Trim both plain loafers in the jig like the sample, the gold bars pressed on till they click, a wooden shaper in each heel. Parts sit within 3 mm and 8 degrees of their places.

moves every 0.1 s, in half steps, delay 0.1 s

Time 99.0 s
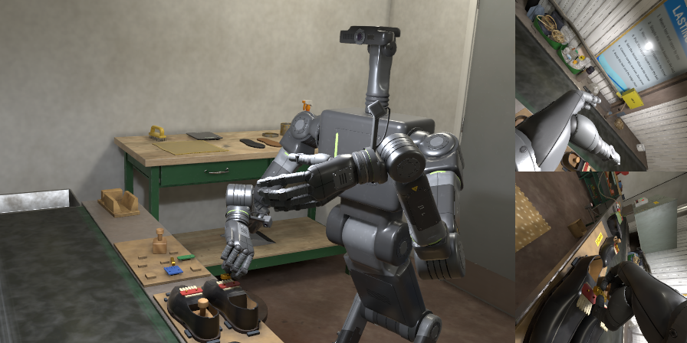C515 R487653573460587471546492411003t518533606i519558608m507544566r490542559l479541553e502645676 L511566500417512555550471581096t515512623i521394624m504394625r487393622l472396602e600616527

R501514502499500496500
R501514502
R502512503
hold
R500502503
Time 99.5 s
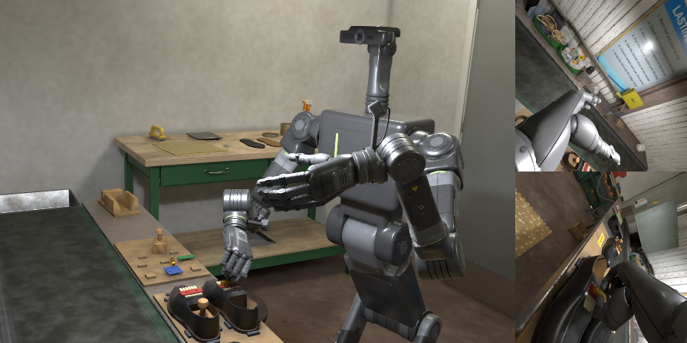C515 R488657573463588471546490412003t518533606i519558608m507544566r490542559l479541553e502645677 L511566500417512555550471581096t515512623i521394624m504394625r487393622l472396602e600616527

Rt499501499
hold
hold
hold
hold
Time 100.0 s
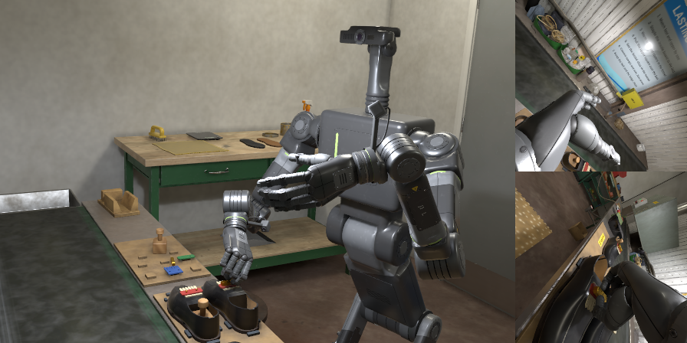C515 R488658573463588471546491412003t517533606i519558608m507544566r490542559l479541553e502646678 L511566500417512555550471581096t515512623i521394624m504394625r487393622l472396602e600616527

hold
Ri500498499
Rt500501500i500499500
Rt500499500i500501500
Rt500498500i500502500
Rt500497501i500503500
R501498502t500496501i500503500
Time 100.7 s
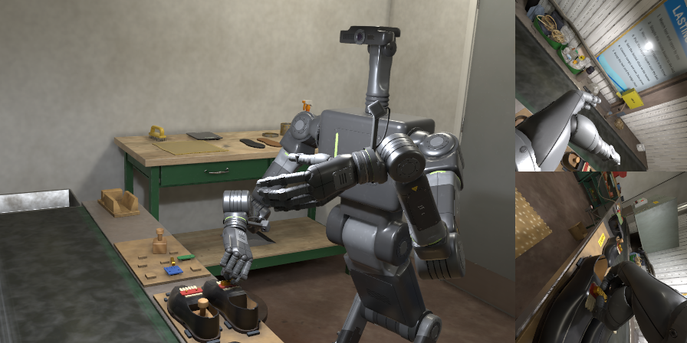C515 R488658573463588471546491412005t517532606i518560608m507544566r490542559l479541553e502646678 L511566500417512555550471581096t515512623i521394624m504394625r487393622l472396602e600616527

Rt500495500i499506500m500499503r500500502l500500502
Rt500497499m500499505r500500503l500500503
Rm500500506r499501503l500498505
Rm500500505r499500502
Rr500500502
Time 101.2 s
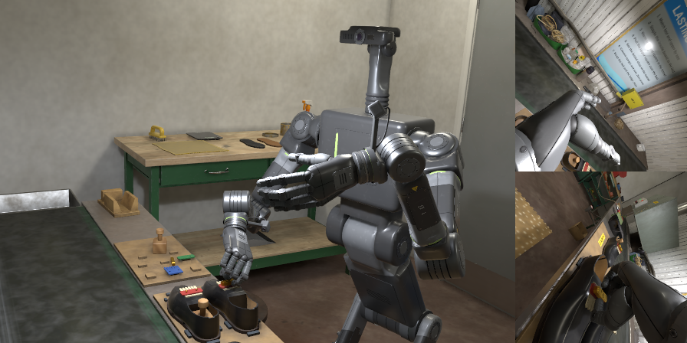C515 R488658573463588471546491412013t517527606i517566608m507544571r490542562l478540556e502646678 L511566500417512555550471581096t515512623i521394624m504394625r487393622l472396602e600616527

Rl500500501
Rr500500502l501500501
Rr500499501
R501492502m499500501r500499501
R501482502r500499501
R497478507
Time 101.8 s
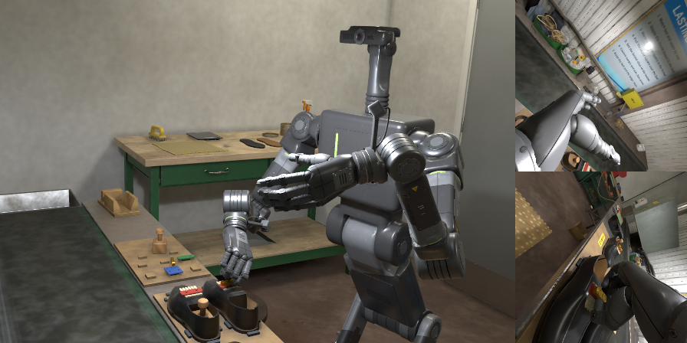C515 R488657573463588471546491412013t517527606i517566608m506543574r490541565l479539559e502646677 L511566500417512555550471581096t515512623i521394624m504394625r487393622l472396602e600616527

R492482516r500499501
R487492519
R488504518
R492512513
R497514507
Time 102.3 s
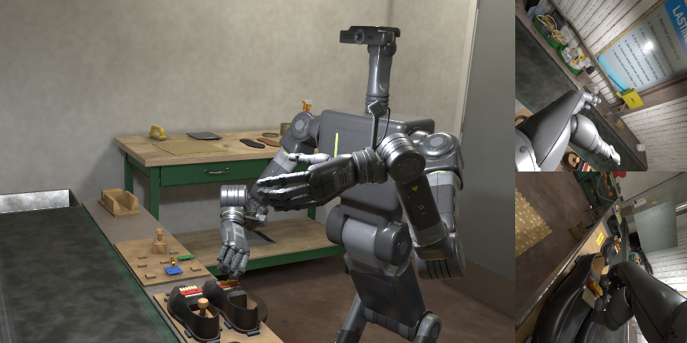C515 R485655576463588471546491412013t517527606i517567608m506543574r490540566l479539559e500644679 L511566500417512555550471581096t515512623i521394624m504394625r487393622l472396602e600616527

R500514503
R501516502
R501518504503500500500
R501522504e511506502
R501524504
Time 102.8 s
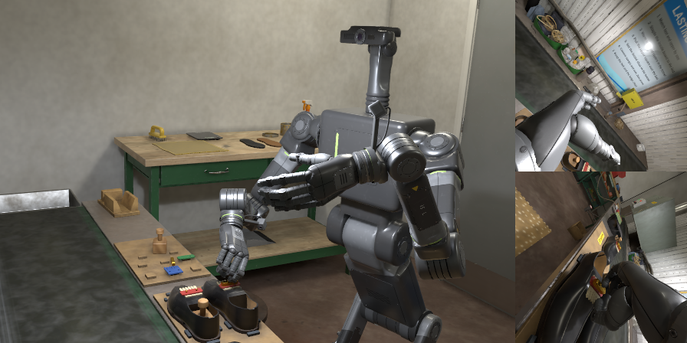C515 R485657576462588470546490412013t517527606i518566606m506543574r490540566l479539559e501645681 L511566500417512555550471581096t515512623i521394624m504394625r487393622l472396602e600616527

hold
Ri499501503
Ri499502504
hold
Ri499502505
R502514506
R502504506i499502506
R502498506i499503505
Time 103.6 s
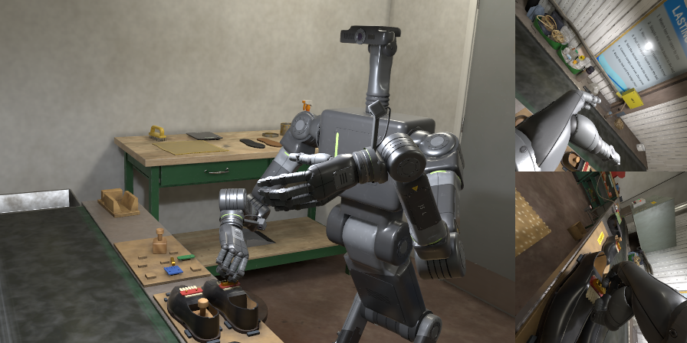C515 R485657576463588470546490412013t517527606i517566607m506543574r490540566l479539559e502645681 L511566501417512555550471581096t515512623i521394624m504394625r487393622l472396602e600616527

R501490504
R498480501
R500468500
R501464502i500498498
R502470503i501498497
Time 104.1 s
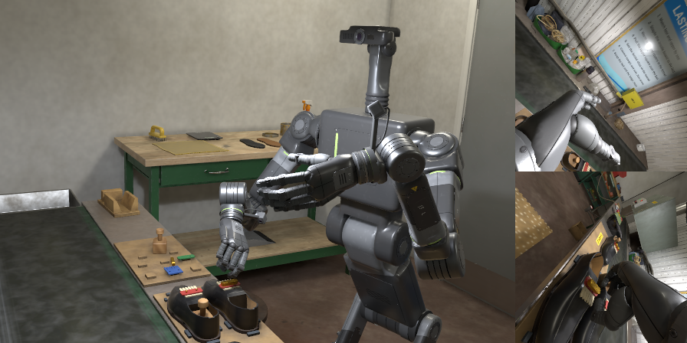C515 R485652576463588472546491412014t517527606i517569611m506543574r490540566l479539559e500644679 L511566500417512555550471581096t515512623i521394624m504394625r487393622l472396602e600616527

R500482503t500500501
hold
hold
R501498502
hold
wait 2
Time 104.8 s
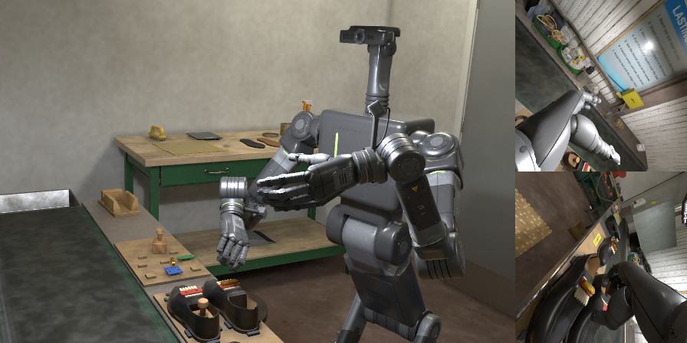C515 R485649576463588472546491412013t517527607i518567608m506543574r490540566l479539559e499643678 L511566500417512555550471581096t515512623i521394624m504394625r487393622l472396602e601616527

hold
R501498502
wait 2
Rt500499501i499501502
Rt501494508i498508510
Rt500480516i497523516
Rt499468516i498531513
Rt500469509i500526506
Rt498479501
Rt498490498i501507499
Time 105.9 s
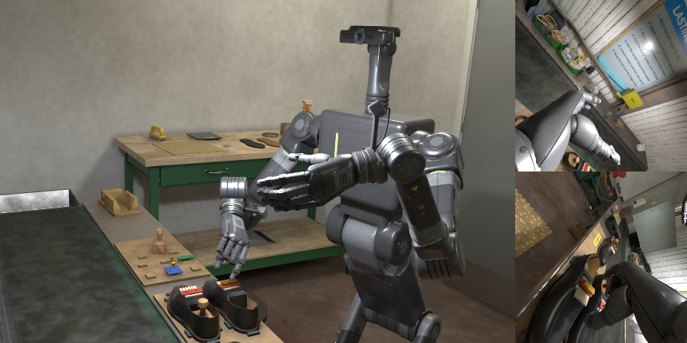C515 R485649576463588472546491412059t517497625i514599625m506544574r490540566l479539559e499643678 L511566500417512555550471581096t515512623i521394624m504394625r487393622l472396602e601616527

hold
hold
R495490511t500507501i500494501
R489482523t500512501i500489501
R475486548499504506500t500512501i500488501
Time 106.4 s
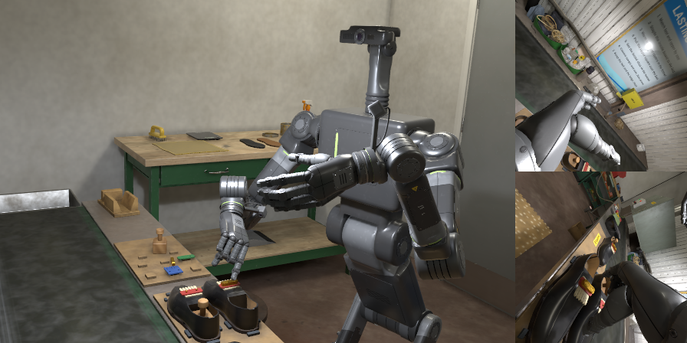C515 R485648577463588472546491412065t515491624i515600626m506544574r490540566l479539559e498643678 L511566500417512555550471581096t515512623i521394624m504394625r487393622l472396602e601616527

R463500568497506510500t500512500e504498571
R451510587496510515500t500513500i500492499
R447514595496510515500t500512500i500490499
R445516599496510515500t500504500i500498500
R444518597498510514500t500508500i500493500m501500498r500501498l500500499e523472607
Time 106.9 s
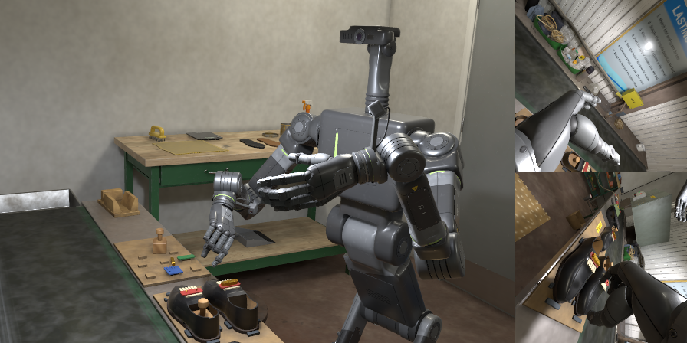C515 R473649597452583472541493409038t515511624i516584625m506544574r490540566l479539559e499641697 L511566501417512555550471581096t515512623i521394624m504394625r487393622l472396602e601616527

R444520597498510514500t500499500i500499500m501500500r500501500l500500501e526468602
R446518596498510514500t500503500i500494500m500500499l500500499e528462598
R447518597499510516500t500499500i499500500m500500501r500500501l500500501e531456591
R445518599499510516500e534454584
R444522597499510516500i500501500e538456574
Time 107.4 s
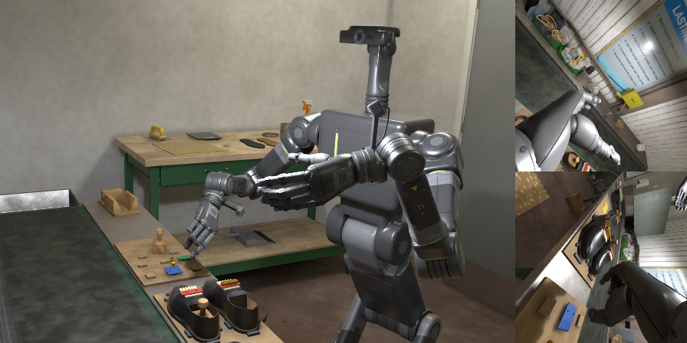C515 R458654622440576475533496406034t515513624i515580626m506544574r490541566l479539559e506631723 L511566501417512555550471581096t515512623i521394624m504394625r487393622l472396602e600616527

R446526593500510517500
R454532580501510514500
R462540564500506510500
R478538538
R492534516
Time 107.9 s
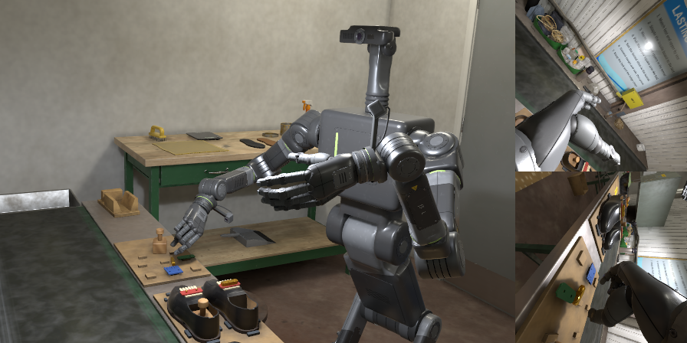C515 R446662642430568479527498404035t515513624i515581626m506544574r490541566l479539560e513621738 L511566501417512555550471581096t515512623i521394624m504394625r487393622l472396602e601616527

R501520502
R502506499500502500500
hold
hold
hold
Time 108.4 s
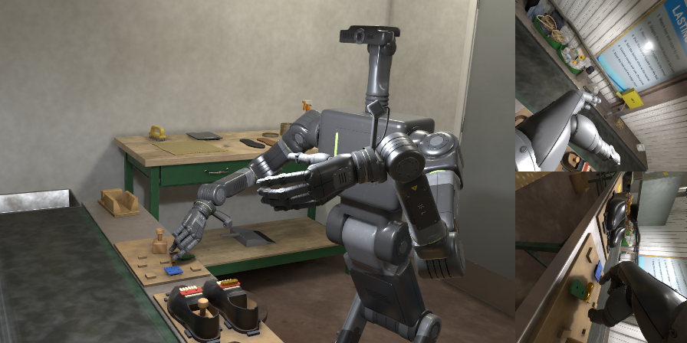C515 R445666643430568479526498404035t515513624i515581626m506544574r490541566l479539560e514621739 L511566501417512555550471581096t515512623i521394624m504394625r487393622l472396602e600616527

R502498499
R500498497
R502498496
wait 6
R502504499t500502500i500498500
R502510499500502500500t500506500i500494500m500500499r500500499l500500499
